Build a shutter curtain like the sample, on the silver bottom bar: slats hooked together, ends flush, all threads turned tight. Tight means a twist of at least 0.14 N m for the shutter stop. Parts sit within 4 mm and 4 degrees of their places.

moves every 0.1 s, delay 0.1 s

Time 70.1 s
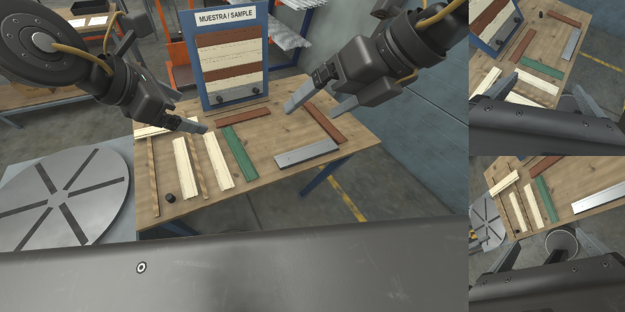C556 R542557313465591524593530523110e626483277 L479563320550576543559507419110e392480274 E496557

hold
E490505
E467516
E440530
E424537
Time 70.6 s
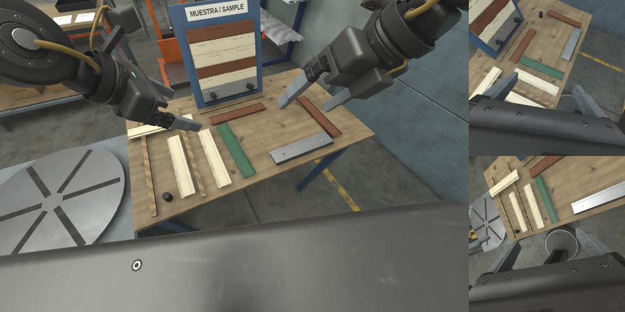C558 R536556316464591521591530529110e623483286 L473563318547576546564507423110e390479267 E492559

E432533
hold
hold
hold
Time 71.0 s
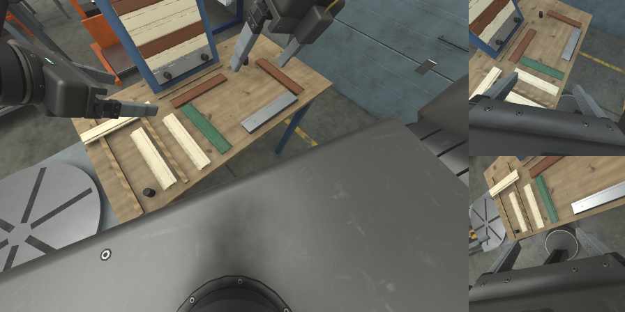C565 R515555323460591512581530551110e607481315 L454561310534576556581507441110e385477240 E477566

hold
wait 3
R500499500 L500499500
R500493500e500494500 L500493500e500494500
R500485500e500485500 L500485500e500485500
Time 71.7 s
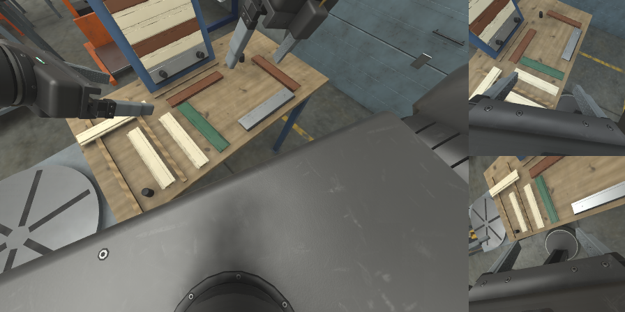C566 R513554324459591511580530553110e605481318 L452561309533576557582507443110e385477237 E476567

R500478499e500478500 L500477500e500478499
R500473499e501477498 L500473499e500476497
R500474500e501477498 L500474499e500477497
R500477500e500479500 L500478499e500479500
